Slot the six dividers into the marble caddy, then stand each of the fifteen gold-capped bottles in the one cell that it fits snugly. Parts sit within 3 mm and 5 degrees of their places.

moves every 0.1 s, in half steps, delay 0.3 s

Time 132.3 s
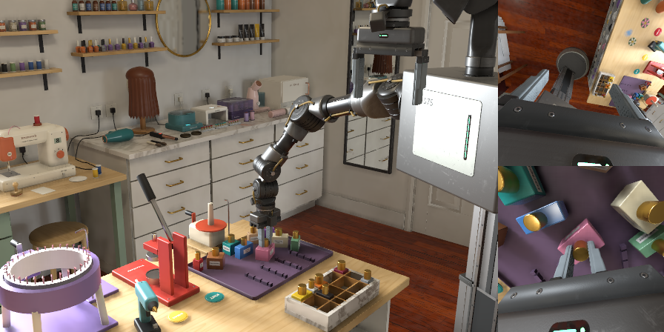C517 R510705697500600500575500566025e546584693 L561540496501600500426500568110e622472469

R504444498500502500500
R508424491500504500500
R519420477500506500500
R534428461500508500500
R548442444498510499500
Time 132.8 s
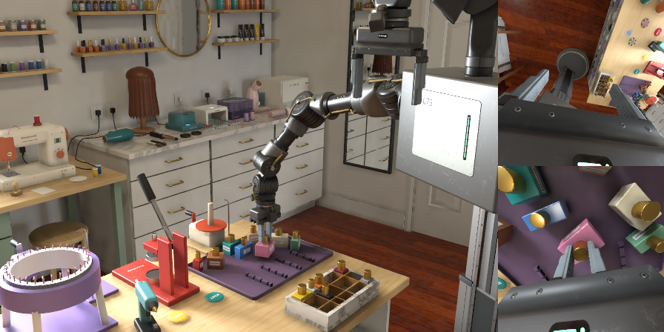C517 R510700697500600500575500566025e548580696 L560540496501600500426501568110e622472469

R559456430498510499500
R567468420498512499500
R569476417498512499500
R572480417498512499500
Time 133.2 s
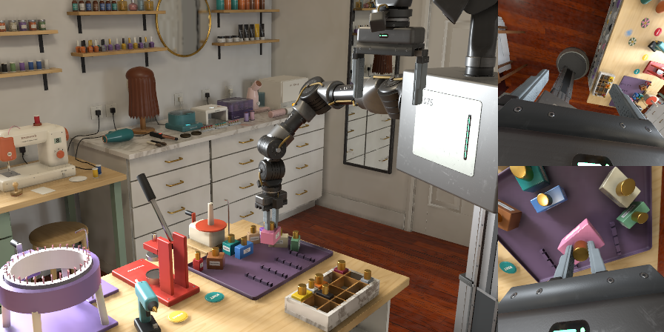C517 R517685690499600501579500562025e556569703 L561540496501600500426501568110e622472469

R572486414500510500500
R573490415501510498500
R572492414498510499500
R572496414498510499500e466522478
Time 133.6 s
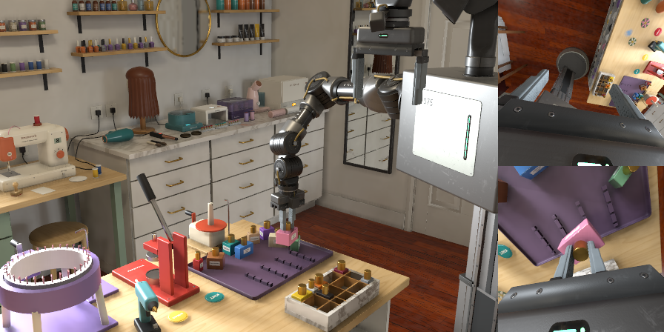C517 R530680673499600500584500555025e560566706 L560540496501600500426501568110e622472469

R572498417498510499500
R570498416500510500500
R573502415501512498500
R570508416500512500500
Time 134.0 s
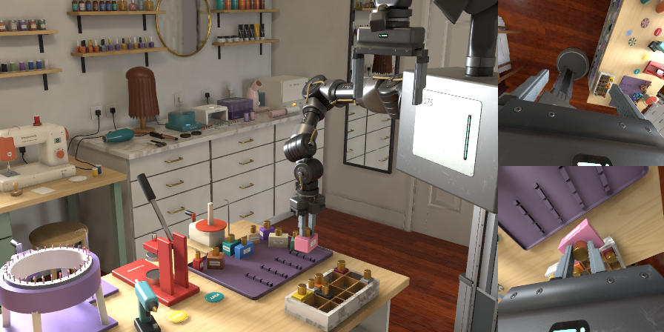C517 R545678656500600501587500549025e556570703 L560540496501600500426501568110e622472469

R569516417498512499500
R560524428498512499500
R547532445500510497500
R532538464501508498500e474554440
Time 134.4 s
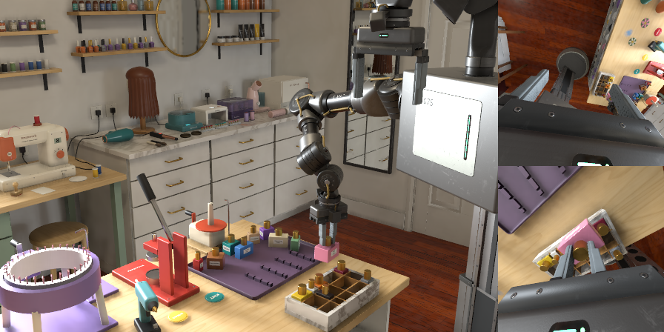C517 R560679639499600501591500542025e544581693 L561540496501600500426501568110e622472469

R517540483e496536473
R505530497500502500500e507516498
R502514501e508506506
Re503500505
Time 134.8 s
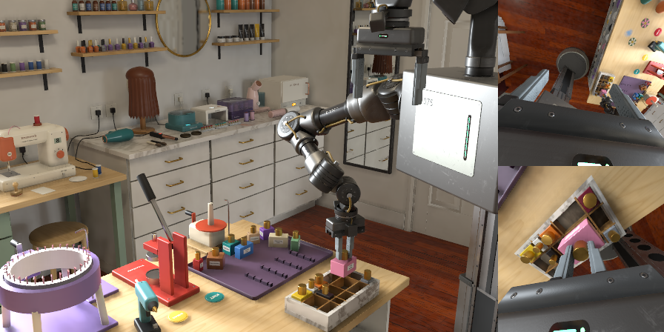C517 R570685627500600500594499535025e535595677 L560540496501600500426500568110e622472469

R500500500
hold
hold
R500508500500502500500
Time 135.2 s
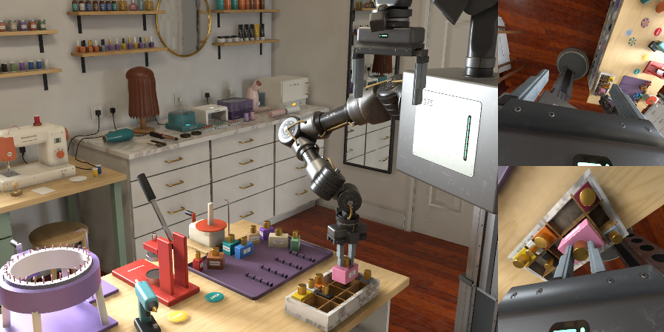C517 R571689627500600500594499534025e536598677 L560540496501600500426501568110e622472469

R500518500
R500526500
R500530500
R500536500
